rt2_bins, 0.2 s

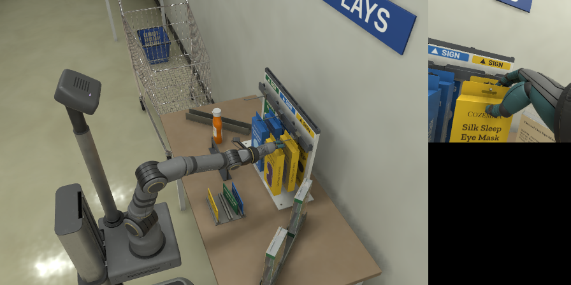R 630 84 340, 65 45 -61, 76 -36 54, 42, tips 13 12 104, 20 67 106, 5 66 105. Base. Camera 121 -859 1344, 19 71 -68, 96 -29 -3

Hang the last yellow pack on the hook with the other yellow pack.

0 129 128 129 128 113 117 121 128 128 128 128 128 128 128 128 128 128 128 128
